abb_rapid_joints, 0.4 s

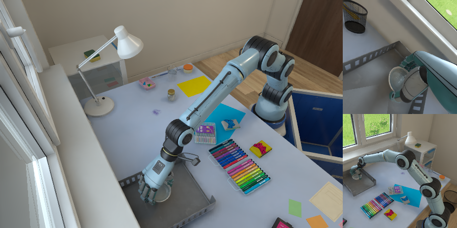R joints -55 29 17 70 7 28 -10, 716 711 70, 0 -1 -100, 50 87 -1, 75, tips 18 9 148, 25 101 149, 4 102 149, -15 97 144, -33 99 130. Camera 567 1115 903, 18 -70 -70, -97 -24 -1
MoveAbsJ [-54.9,28.9,17.2,69.8,6.5,27.7,-10.0], vmax, fine, tool0;
g_MoveTo 75.3;
Set_thumb [18.5,8.6,147.8];
Set_index [24.6,101.0,149.2];
Set_middle [4.4,102.4,149.3];
Set_ring [-14.6,97.0,144.2];
Set_little [-32.9,98.7,130.0];

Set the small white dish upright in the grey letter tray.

MoveAbsJ [-55.1,30.4,19.1,70.3,7.4,23.5,-10.7], vmax, fine, tool0;
g_MoveTo 60.3;
Set_thumb [18.4,21.6,147.2];
Set_index [24.8,93.3,148.3];
Set_middle [4.6,96.7,148.3];
Set_ring [-14.4,94.8,144.3];
Set_little [-32.9,99.0,130.0];
